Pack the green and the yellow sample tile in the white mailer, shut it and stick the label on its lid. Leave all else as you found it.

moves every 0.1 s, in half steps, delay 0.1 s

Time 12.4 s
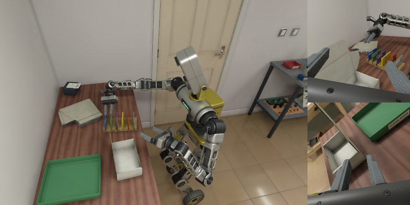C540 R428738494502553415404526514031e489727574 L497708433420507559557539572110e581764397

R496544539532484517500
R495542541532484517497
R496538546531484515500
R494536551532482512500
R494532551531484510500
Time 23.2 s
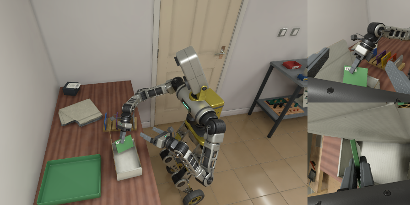C540 R456750441483572433449552568008e483735544 L497708433420507559557539572110e581764397

R508576452490530487500
R507590467491526489500
R506584478492522490500
R505568488493516492500
R503550494498508497500
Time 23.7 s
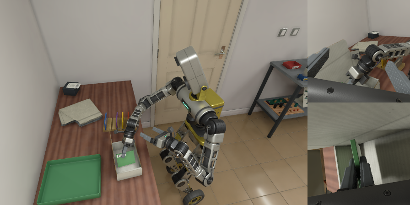C540 R458770429474569432475563573008e491746535 L497708433420507559557539572110e581764397

R500538500499504498516
R500518500
R500508500
hold
R500500500501500502524
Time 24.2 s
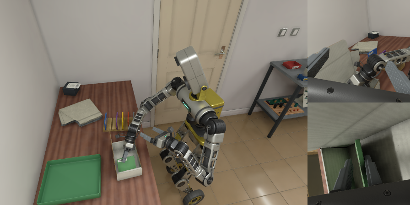C540 R459778429473568432479565573024e494750535 L497708433420507559557539572110e581764397

R500504500
R500508500502500499521
R500512500510500501500
R501512502519500505505
R499510503527500508500
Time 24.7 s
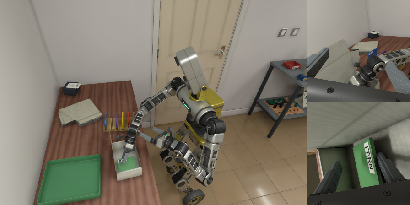C540 R459780429472570434479562575068e494750534 L497708433420507559557539572110e581764397

R498510508535500510500
R496508514538500511500
R496510518535500510500
R496506514522500506500
hold
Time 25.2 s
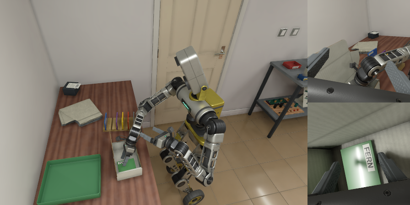C540 R458782431465584457474535590073e491744525 L497708433420507559557539572110e581764397

hold
hold
R501482502500500500495
R500460504500500500487
R500434509
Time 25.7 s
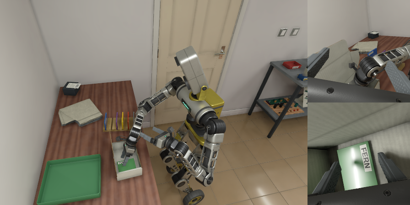C540 R458781432464585461474531591068e490743524 L497708433420507559557539572110e581764397

R500416516500498500489
R498406526500494500500
R497412540503488501500
R494440558505478504500
R490470572506468506495
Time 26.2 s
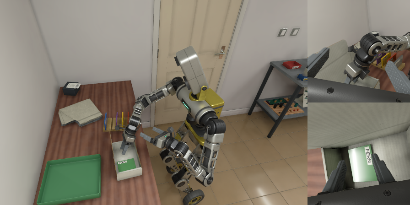C540 R458760438466585459469531590049e485736529 L497708433420507560557539572110e581764397

R489490579506464506500
R490496577506464506500
R492500573507464508500
R492500573507464508496
R491502574506464506500
